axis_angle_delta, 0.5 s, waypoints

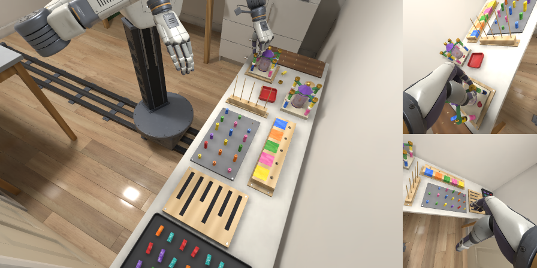R 503 -149 1088, 0 0 -100, 100 0 0, 96, tips 15 -12 123, 21 106 124, 4 106 125, -13 107 122, -28 104 102. L 468 301 917, -1 0 -100, -99 17 1, 6, tips 15 -32 124, 15 -62 125, 6 -45 63, -10 -43 56, -22 -42 51. Base. Camera 1014 -471 1517, -44 38 -81, 61 79 4

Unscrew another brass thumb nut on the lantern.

right position: 0.0 0.0 0.0
left position: 0.1 0.0 0.1; rotation: 0.00 0.00 1.00 58.5; gripper: 0.0; thumb: 0.3 -1.7 -0.5; index: 0.2 1.6 -0.6; middle: 0.0 0.0 0.0; ring: 0.0 0.0 0.0; little: 0.1 0.1 0.0
base: -0.1 0.0 0.0
